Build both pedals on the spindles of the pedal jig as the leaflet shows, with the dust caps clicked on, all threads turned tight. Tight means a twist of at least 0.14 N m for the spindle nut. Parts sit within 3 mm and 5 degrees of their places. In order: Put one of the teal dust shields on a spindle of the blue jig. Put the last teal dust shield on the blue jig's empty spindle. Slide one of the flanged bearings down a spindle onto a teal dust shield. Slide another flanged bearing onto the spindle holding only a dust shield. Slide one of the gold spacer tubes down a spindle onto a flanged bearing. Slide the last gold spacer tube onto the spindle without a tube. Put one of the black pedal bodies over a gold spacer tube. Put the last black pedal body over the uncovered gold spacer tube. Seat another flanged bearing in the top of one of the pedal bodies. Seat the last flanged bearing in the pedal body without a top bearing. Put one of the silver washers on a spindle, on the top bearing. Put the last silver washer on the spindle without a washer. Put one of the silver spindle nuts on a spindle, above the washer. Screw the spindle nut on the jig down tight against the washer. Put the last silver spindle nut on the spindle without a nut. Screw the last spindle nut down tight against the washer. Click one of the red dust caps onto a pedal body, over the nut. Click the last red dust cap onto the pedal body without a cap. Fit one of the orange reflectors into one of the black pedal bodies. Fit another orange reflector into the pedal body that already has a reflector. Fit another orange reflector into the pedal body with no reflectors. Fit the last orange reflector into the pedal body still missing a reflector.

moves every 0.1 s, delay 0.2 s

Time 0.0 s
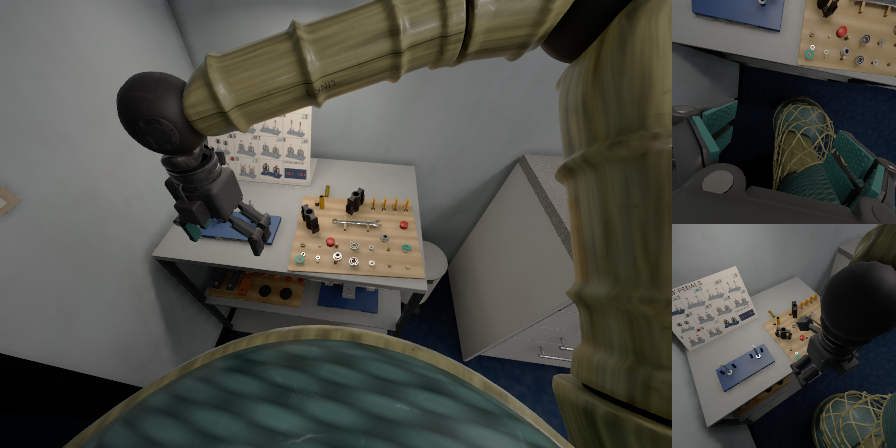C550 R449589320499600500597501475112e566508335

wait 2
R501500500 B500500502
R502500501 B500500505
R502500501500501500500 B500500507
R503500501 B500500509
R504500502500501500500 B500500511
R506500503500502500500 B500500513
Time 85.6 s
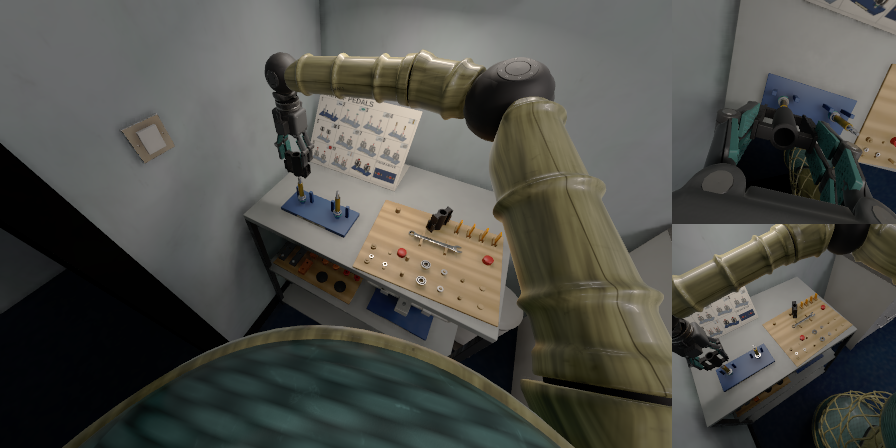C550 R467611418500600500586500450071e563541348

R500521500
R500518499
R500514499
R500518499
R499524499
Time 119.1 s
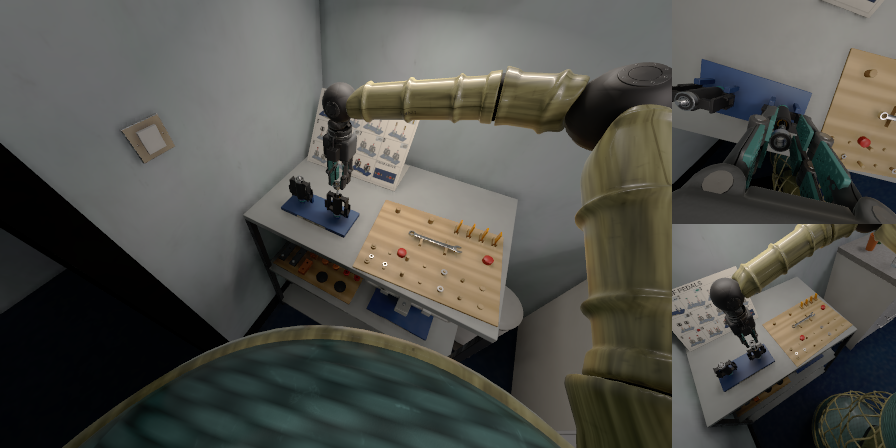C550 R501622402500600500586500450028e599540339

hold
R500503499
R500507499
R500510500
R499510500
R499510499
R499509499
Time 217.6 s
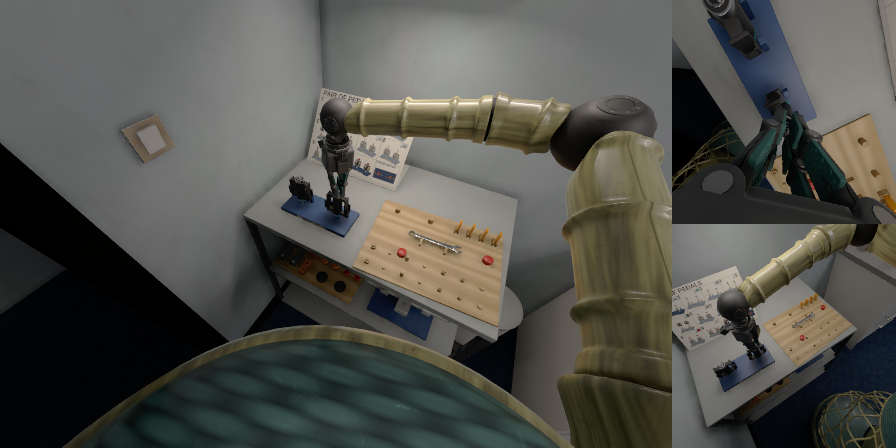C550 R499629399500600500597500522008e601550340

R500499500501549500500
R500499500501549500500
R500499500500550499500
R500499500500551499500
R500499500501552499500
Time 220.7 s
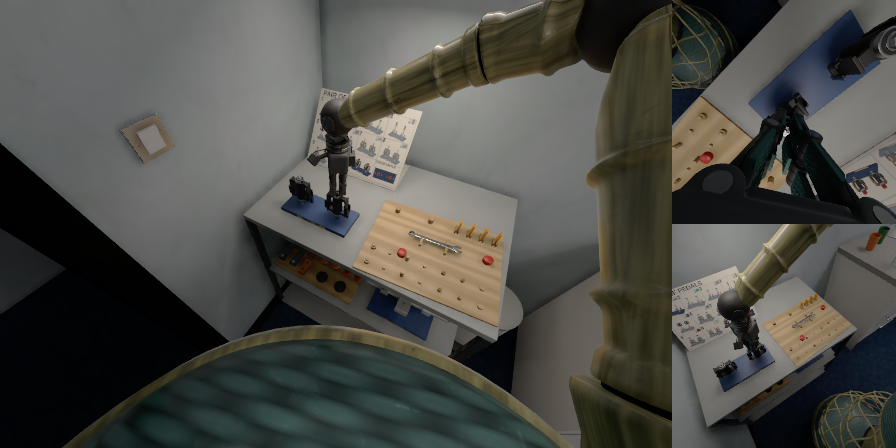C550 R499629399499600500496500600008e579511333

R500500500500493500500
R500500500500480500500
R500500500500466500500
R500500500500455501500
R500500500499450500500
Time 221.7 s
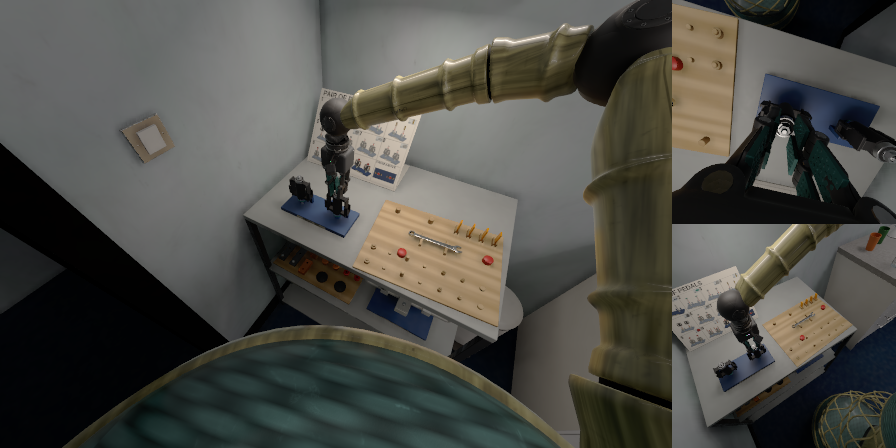C550 R499629399500600499410500544020e589523337

R499500500500448500500
R500500500499448500500
R500500500499448500500
R499500500499448501500
R499500500500448501500
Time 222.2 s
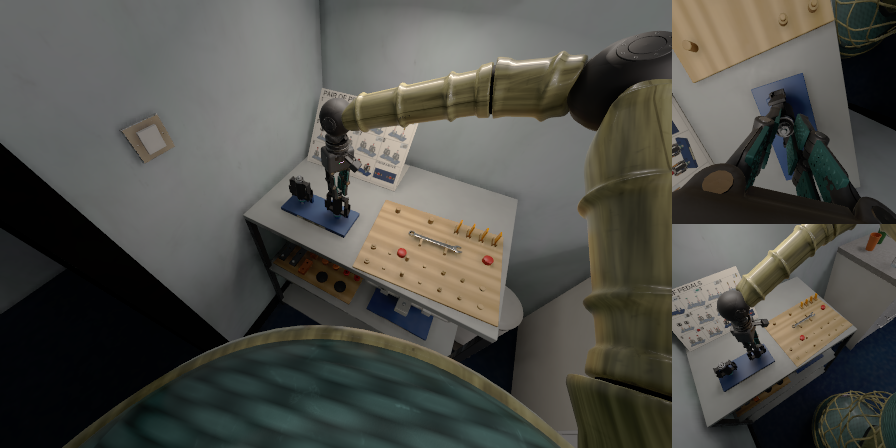C550 R499629399500600500415500448020e594532338

R500500500500449500500
R500500500500449500500
R500500499499448500500
R500500499499448500500
R499500500499448500500
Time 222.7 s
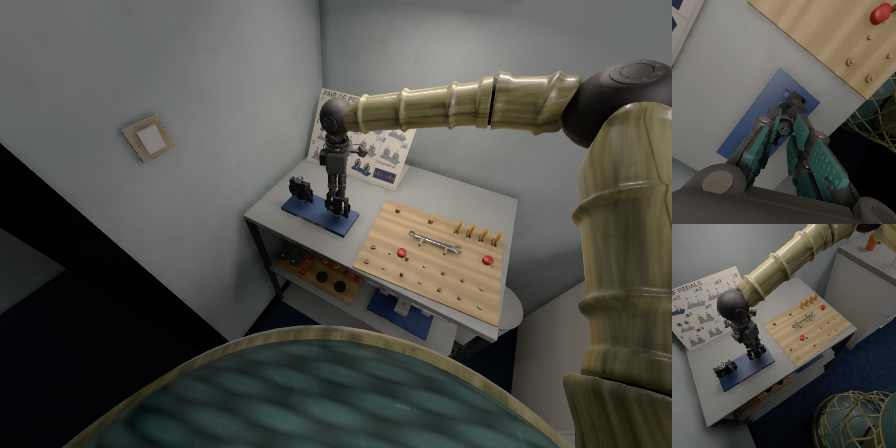C550 R499629399500600500497500400020e598540339

R499500500500448500500
R499500500500450501500
R500500500499451500500
R500500500499451500500
R500500500500450500500
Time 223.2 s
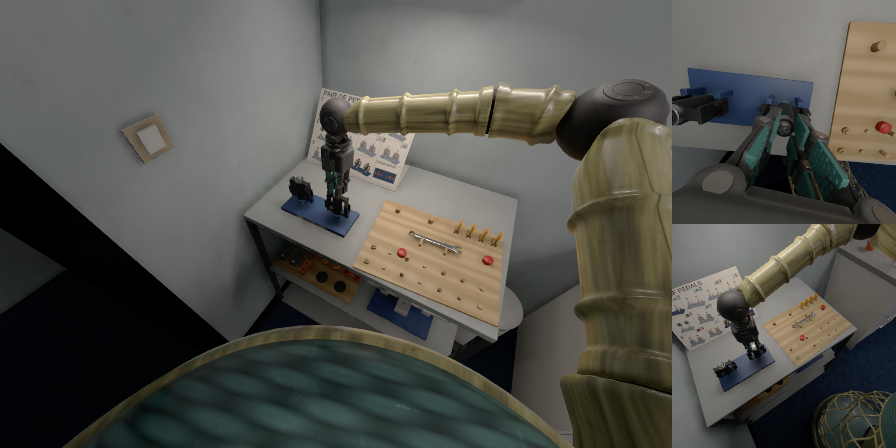C550 R499629399500600500587500450020e600547340

R500500500500450500500
R500499499500454500500
R500500500500462500500e504511500
R500500500499473500500
R500500500499486500500
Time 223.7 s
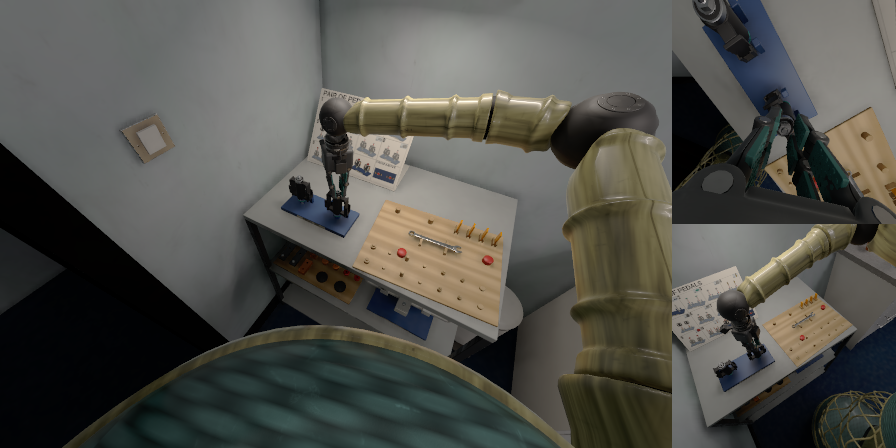C550 R499629399500600500595500531020e601550340

hold
hold
hold
R500500500500500500480
hold
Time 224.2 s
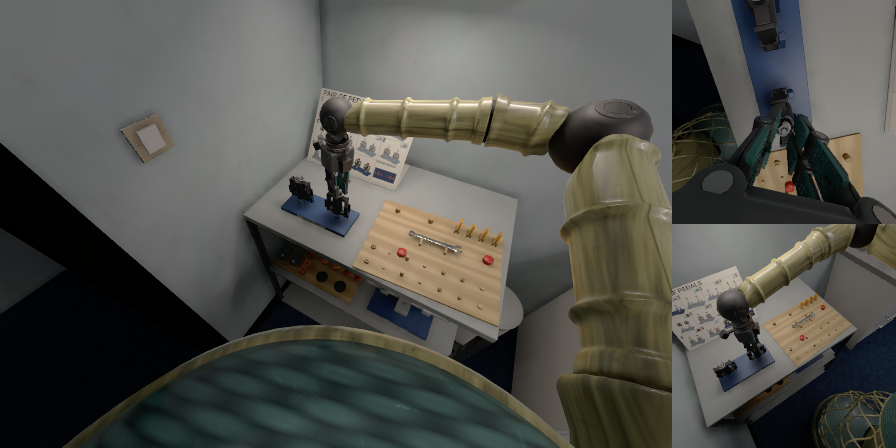C550 R499629399500600500584500554020e602552341

hold
hold
R500500500500505500500
R500500500500517500500
R500500500501529500500
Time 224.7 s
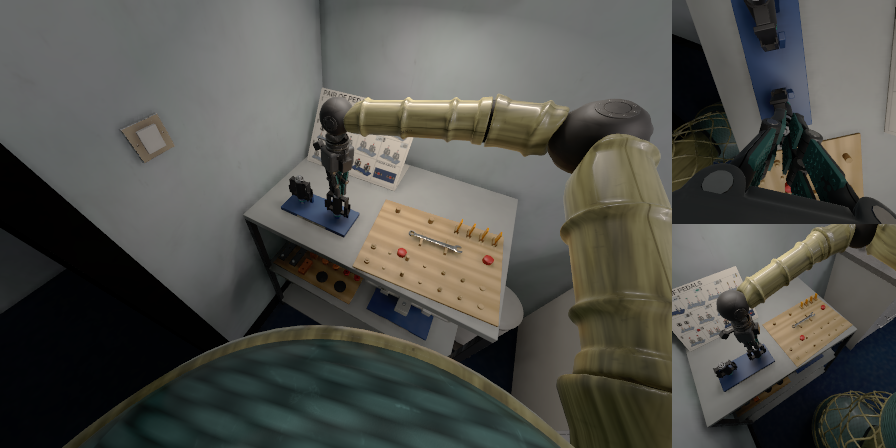C550 R499629399500600500584500554008e601552340

R500500500501540500500
R500500500501547500500
R500500500501549500500
R500500500500549499500
R500500500500549499500
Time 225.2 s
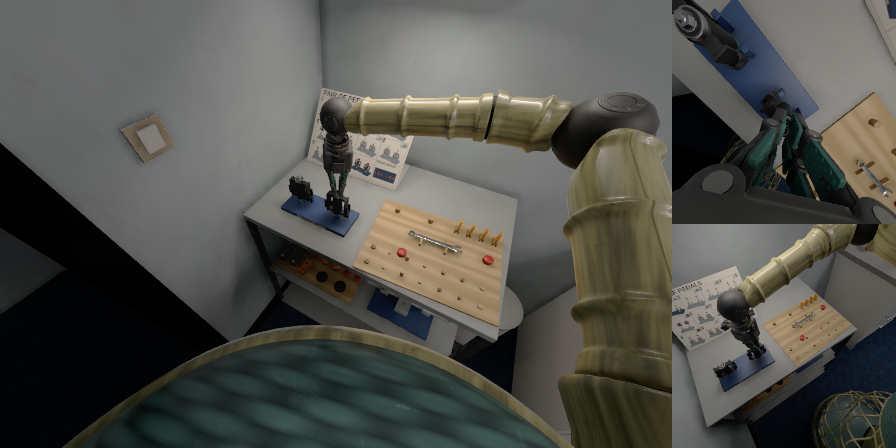C550 R499629399500600500600500497008e601549340

R500500500501550499500
R500500500501551499500
R500500500501551499500
R500500500501551499500
R500500500501552499500
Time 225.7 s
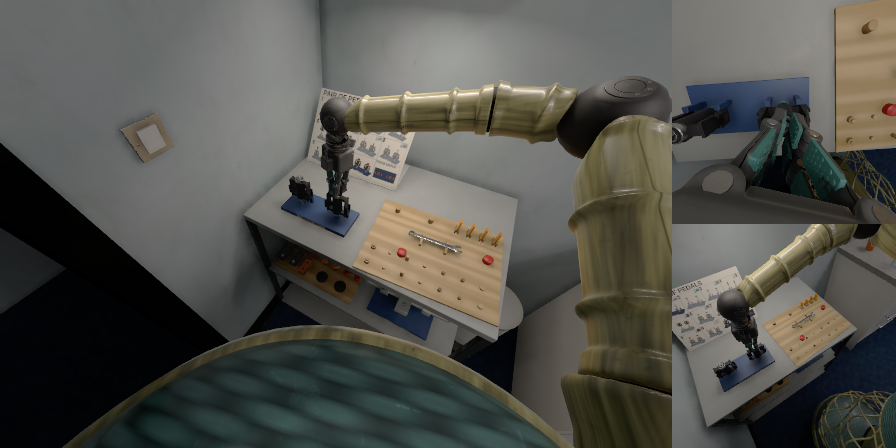C550 R499629399500600500555500416008e599544340

R500500500501552499500
R500500500500552499500
R500500500500552499500e495490499
R500500499501552499500
R500500499501552499500
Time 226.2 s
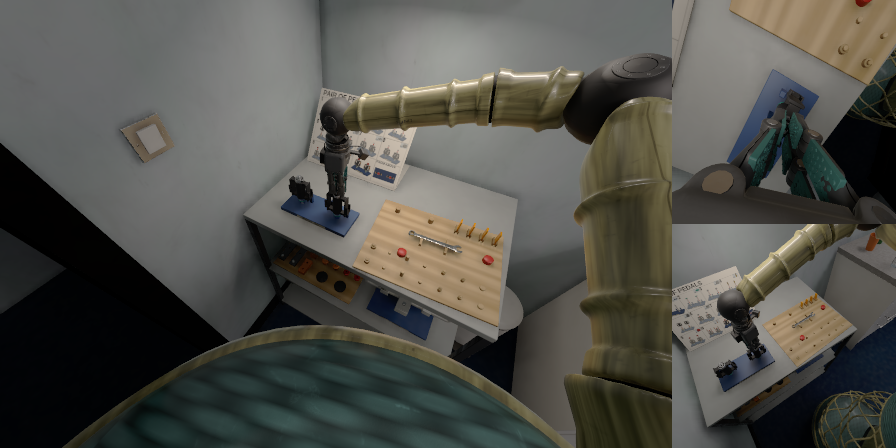C550 R499629399499600500460499408008e596536339

R500500499500550499500
R500500500500539499500
R500500500500526499500
R500500499500514500500
hold
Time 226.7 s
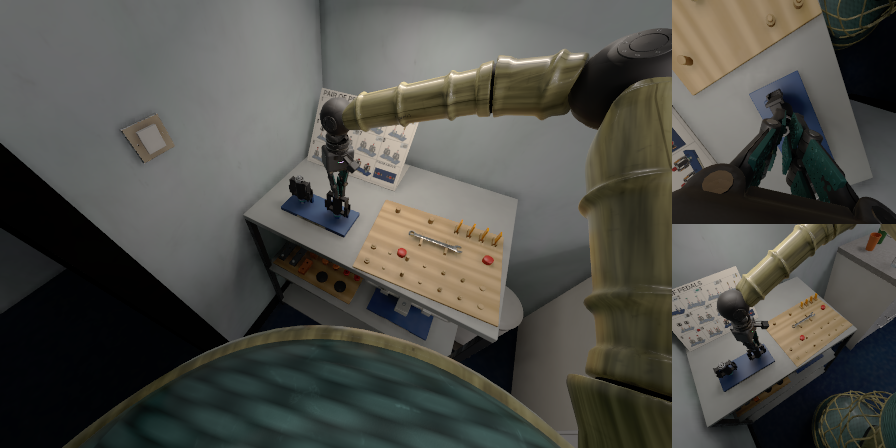C550 R499629399500600500403500474008e593530338

hold
R500500500500501500512
hold
hold
hold
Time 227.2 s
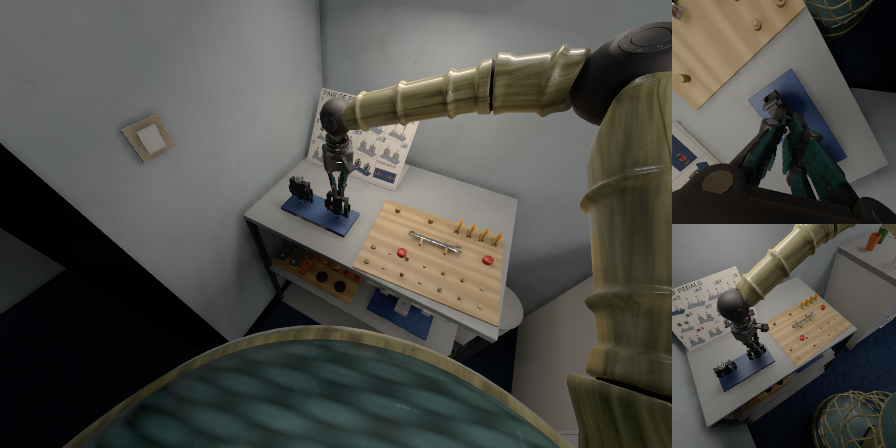C550 R499629399500600500401500486013e593529338

hold
hold
R500494499
R500487499
R501478499
R504474498500499500523
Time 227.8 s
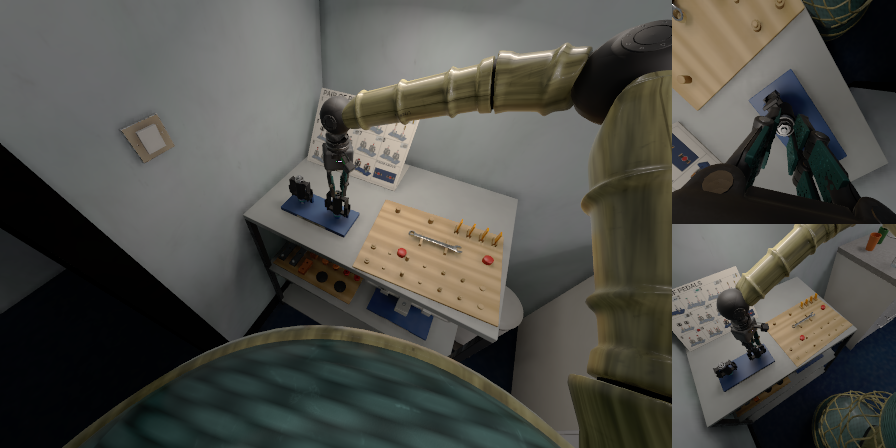C550 R499627399500600500401500487020e593528337

R507480496500498500500
R510490493500495500500
R510498494500487500500
R510501495500478500500
R514506491499472500500
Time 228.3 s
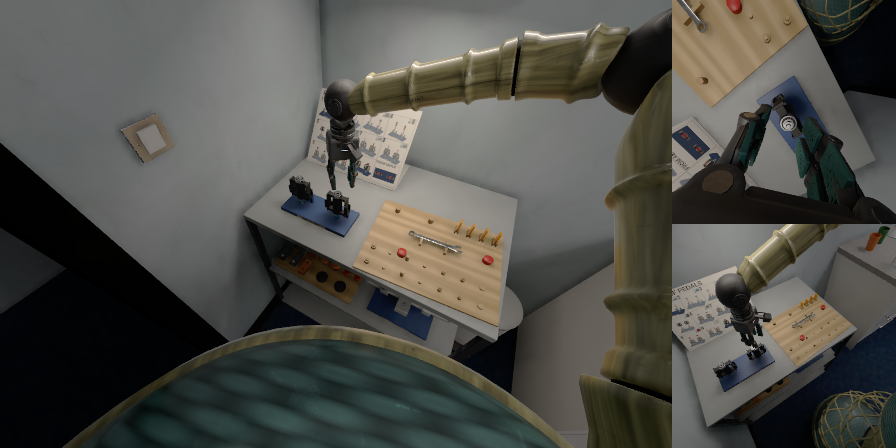C550 R503618397499600500403500476043e598523333

R520510487499468500500
R524513485500465500500
R526515484500464500500
R527516483499463500500
R527515483499462500500
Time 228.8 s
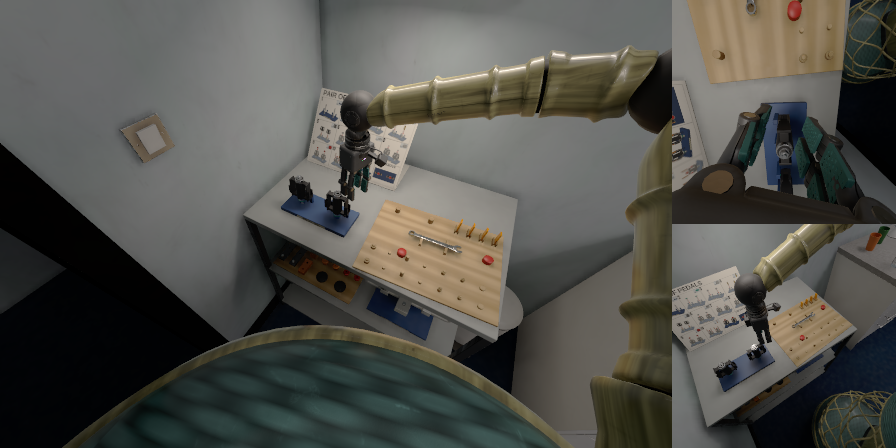C550 R513623390500600500430500429043e608528331

R527515483499462500500
R527515483500463500500
R527515484500463500500
R527515483499463500500
R527515483499463500500e526516484
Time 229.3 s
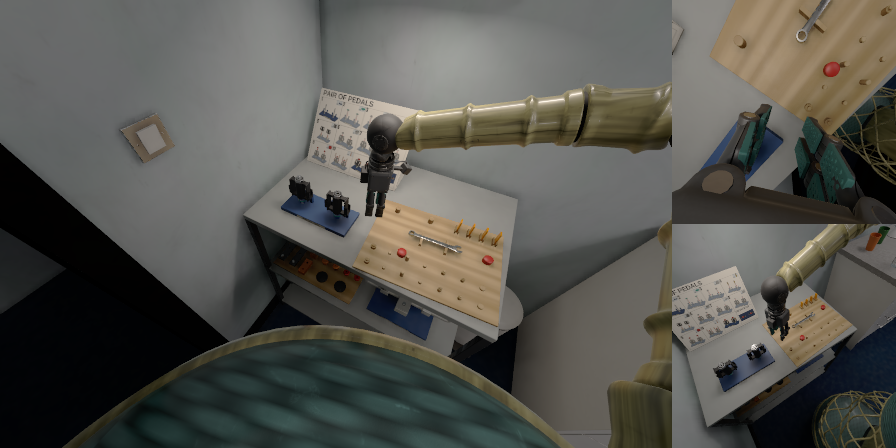C550 R528632381499600501494501400043e624536324

R527515483499462500500e526515483
R527515483499463500500e523513483
R525515484500464500500e521511483
R521512487500468500500e518510485
R516509491500472499500e513507489
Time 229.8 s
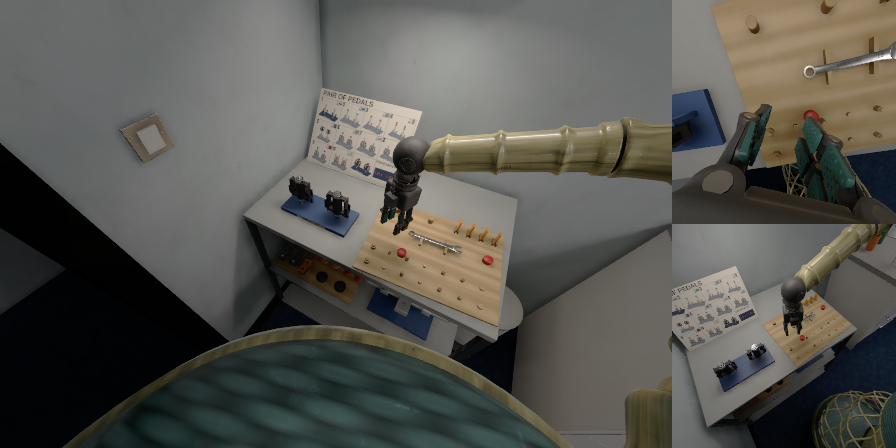C550 R543640371499600500561500421043e639544314

R510508493500477499500
R507508495499483500500
R507514495499491500500
R509521494500497500500
R506520496
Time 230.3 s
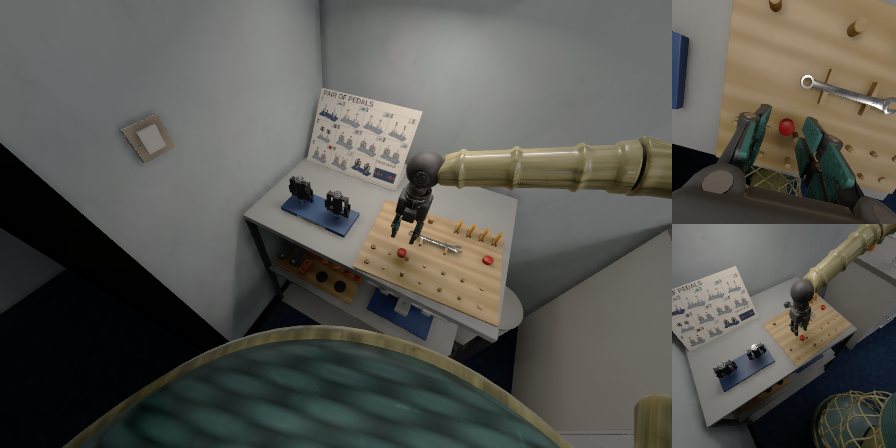C550 R550646367500600500589500455043e646548308

R502514498
R500507500
hold
hold
hold
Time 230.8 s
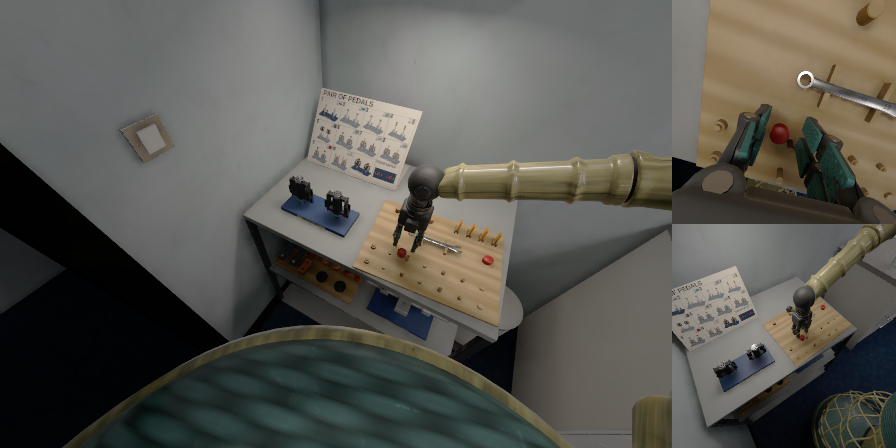C550 R553654366500600500590500456043e647552308

hold
R499500500
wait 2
R499504499
R499508499
R499512500
R499513500
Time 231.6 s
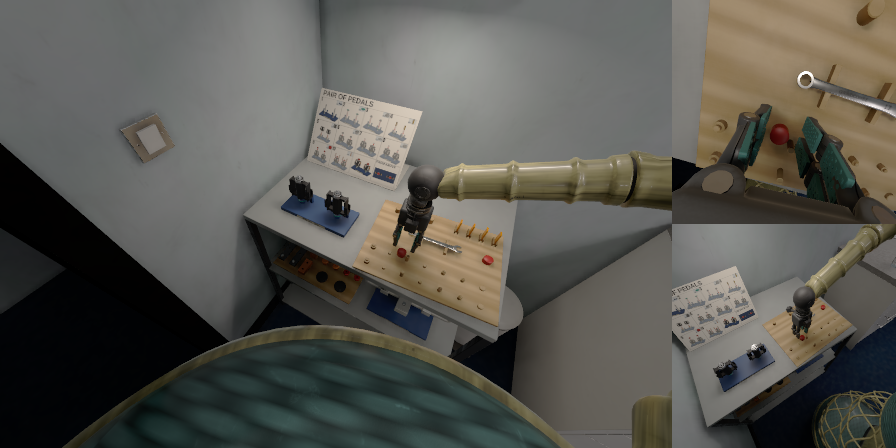C550 R552654366500600500590500456043e647552308

R499511500
R500507500
R500504500
hold
hold
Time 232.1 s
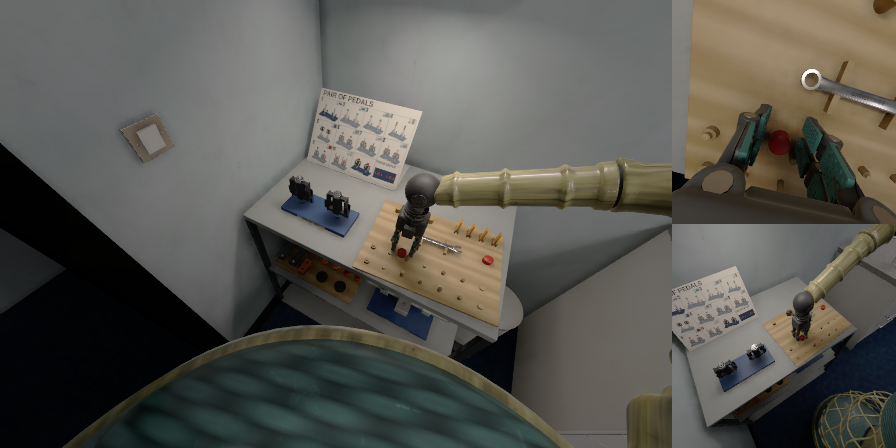C550 R552660366500600500590500456043e646555309

hold
R499499500500500500474
hold
hold
hold
hold
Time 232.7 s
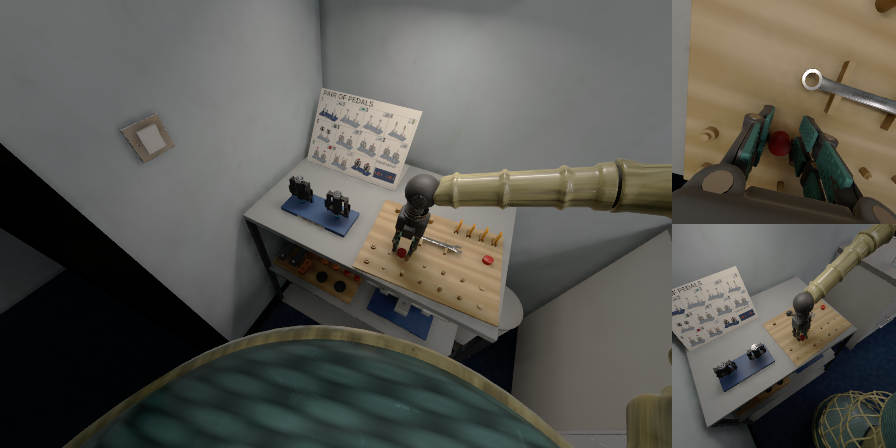C550 R552660366500600500590500456028e646555310

hold
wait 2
R500495499e502501498
R500488499
R500476500
R500466500
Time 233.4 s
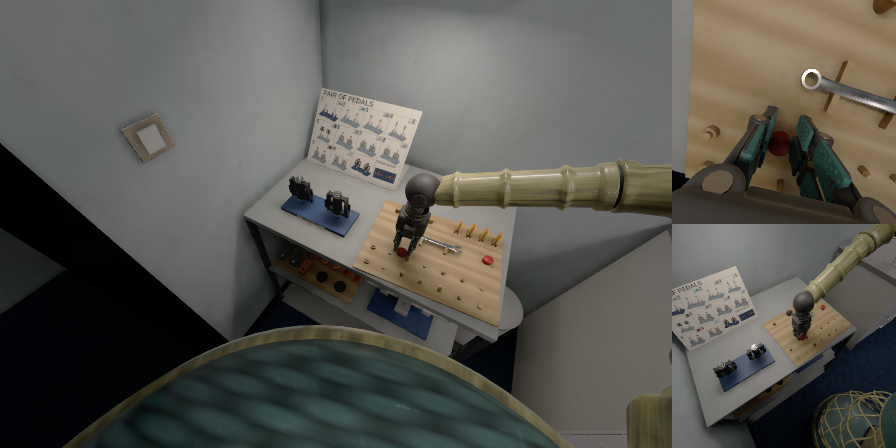C550 R552659365500600500590500456028e647556309

R498457501
R494453504e499478495
R486457510e491481504
R477466516
R467477522499501499500
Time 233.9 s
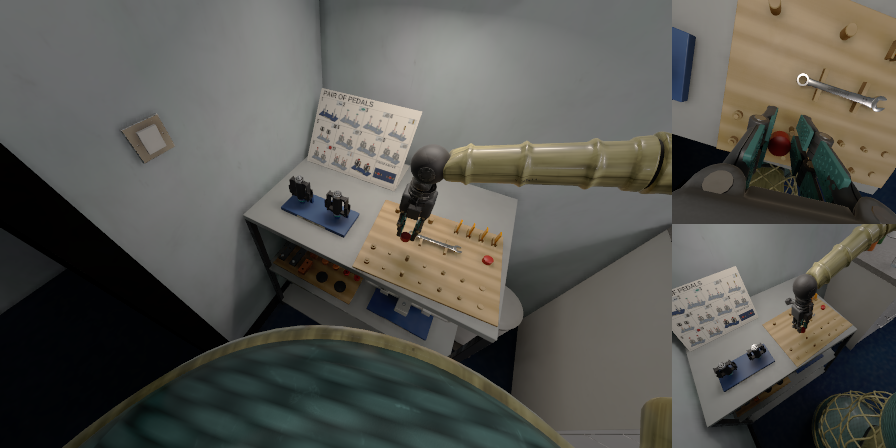C550 R550638367500600501590501456028e647546306

R460484527
R457489529500501500500
R456491530501501501500
R457491529501501501500
R457491529501501500500e460501527
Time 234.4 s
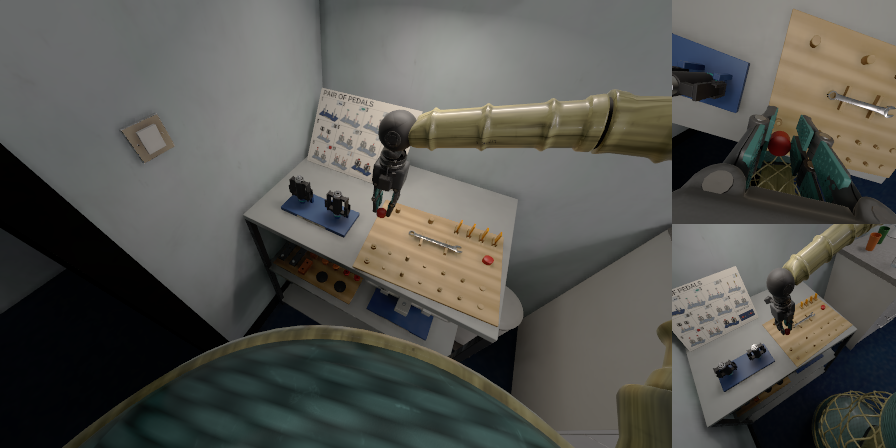C550 R531627380500600499589499454028e631539319

R456491529501501500500
R456491529501501500500
R456491529501501500500
R457491529501501501500
R457491529501501501500
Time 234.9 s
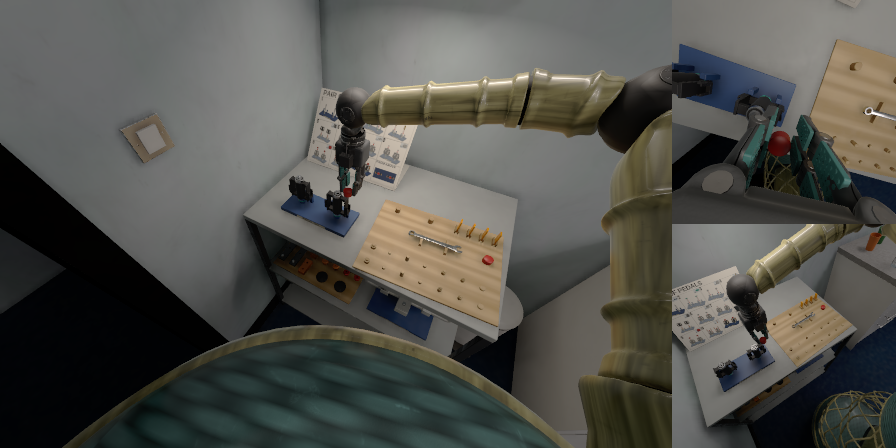C550 R504621398500600499588499453028e603538337

R457491529501501500500
R456491529501501500500
R457492529501501500500
R462494526501501500500
R468498522
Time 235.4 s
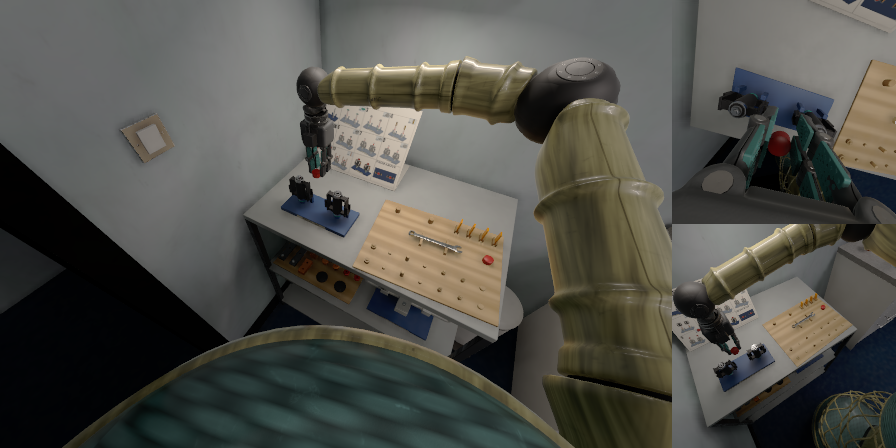C550 R483617413500600499587499451028e582540344

R478507516502501500500
R487515510
R494516505
R498513501
R500508500
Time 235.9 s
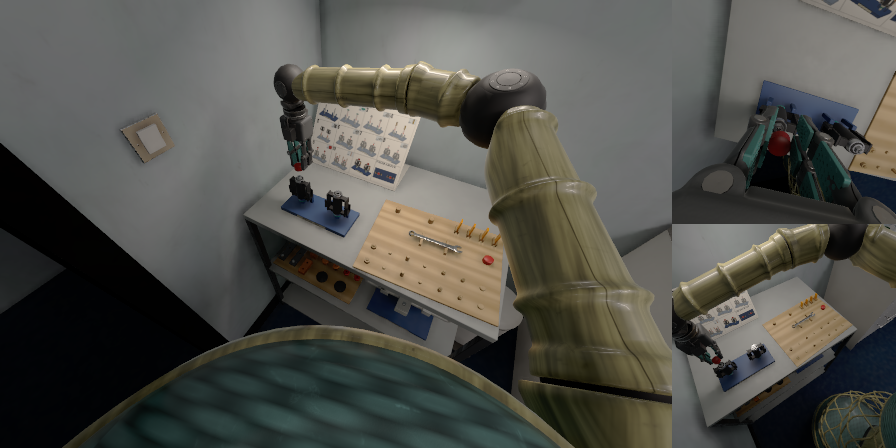C550 R470620422500600500586499450028e563545349

hold
hold
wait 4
R500504499
R500509499
R500512499
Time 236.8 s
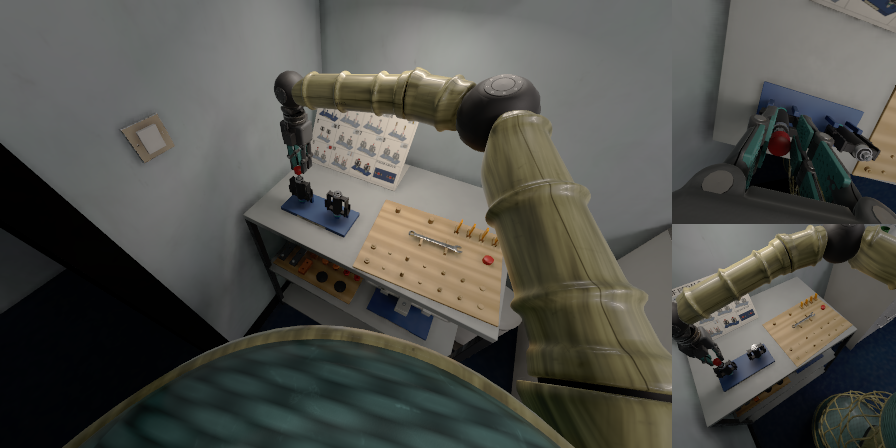C550 R470623423500600500586500450028e562547349

R500511500
R500510500
R500509500
R500508499
R500508499500500500500
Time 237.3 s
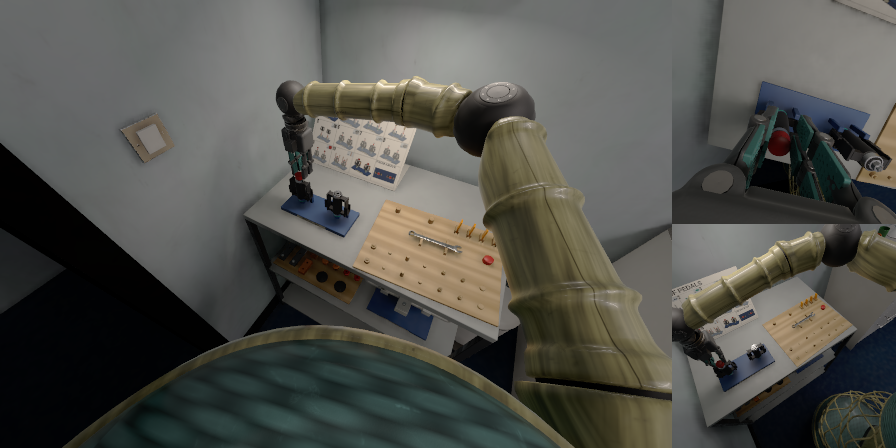C550 R470628422500600500586500450028e562550350

R500509500
hold
hold
R500506499
R500503499
R500500500
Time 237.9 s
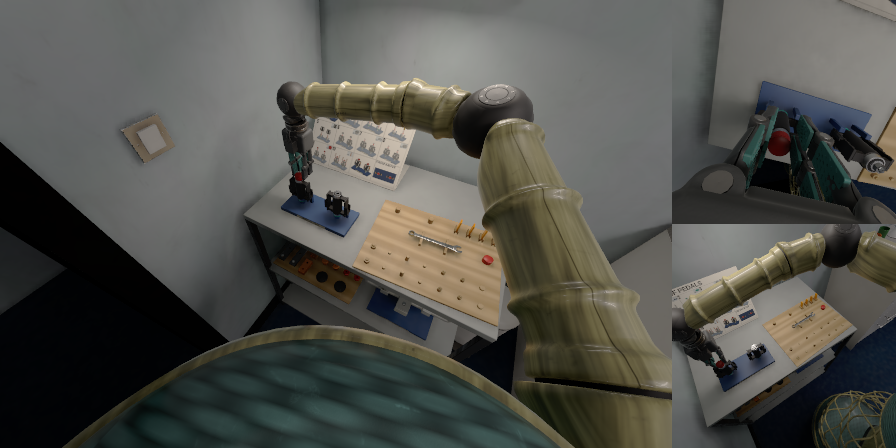C549 R469629423499600500586500450028e562551350

R500497500
hold
hold
R500496499500500500510
hold
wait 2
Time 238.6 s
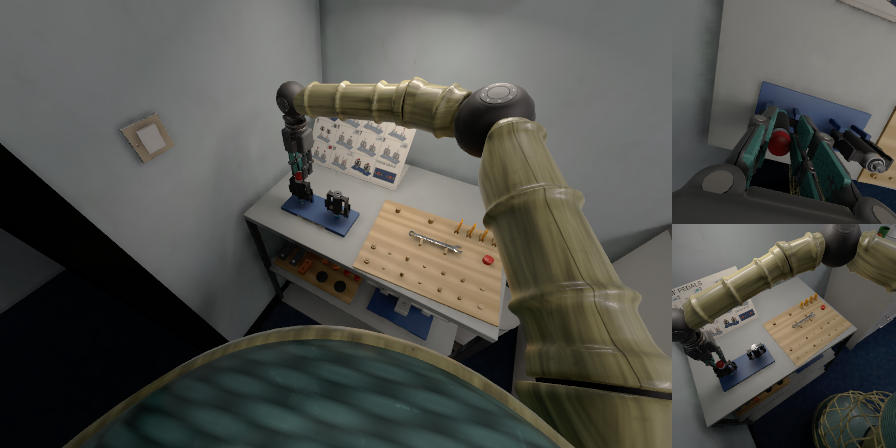C550 R470628422500600500586500450030e563550350

hold
R500501500
hold
hold
R500494500
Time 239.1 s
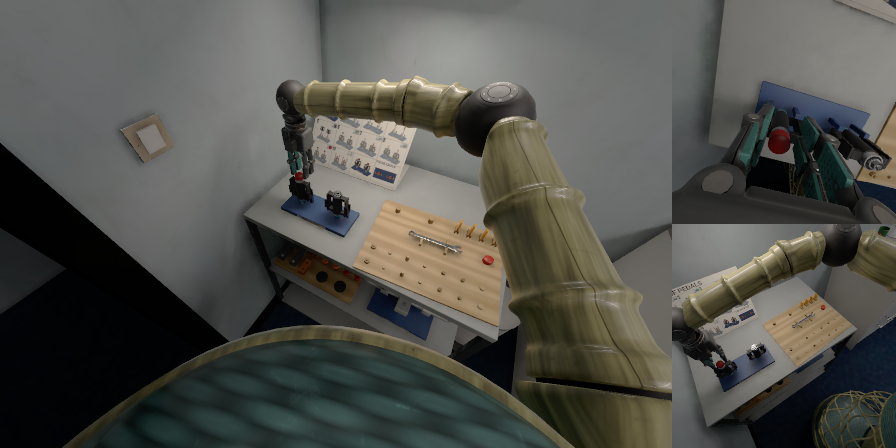C550 R470628422500600500586500450038e562550350

R500487500
R501476499
R504468498
R513469494
R522477490500500500505
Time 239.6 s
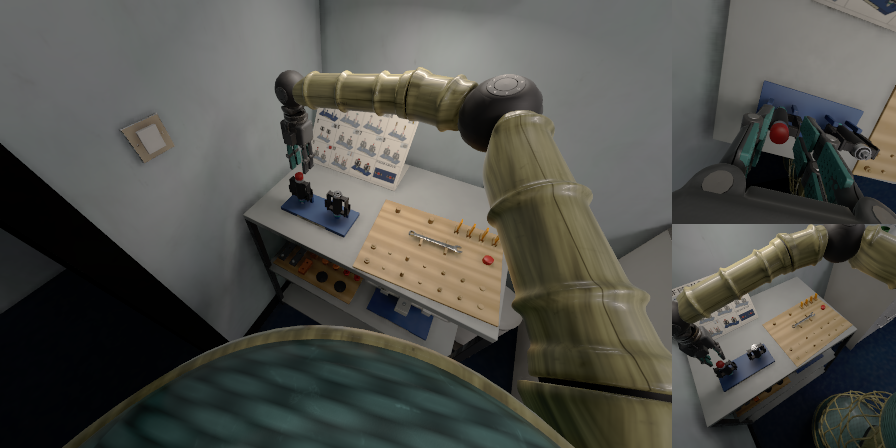C550 R470620422500600500586500450038e563547349

R533489486
R541501482
R546508479
R549510478
R549511478
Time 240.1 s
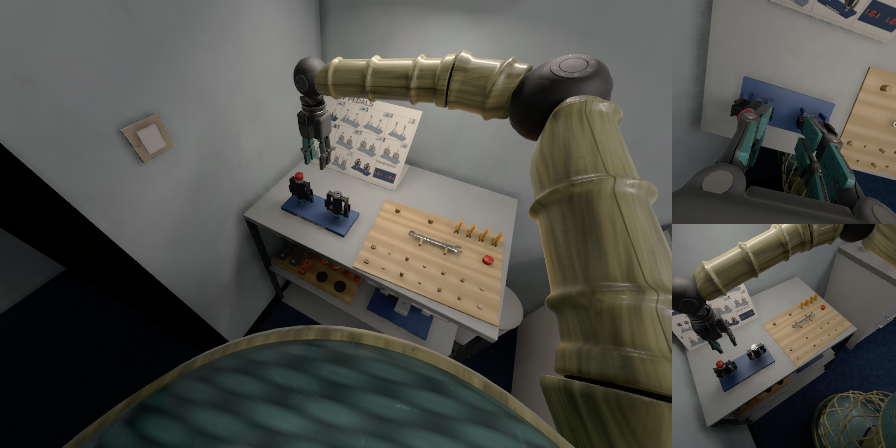C550 R486613415500600501587501450043e579539345

R549512478
R549513477
R549512477
R549512478
R549512478
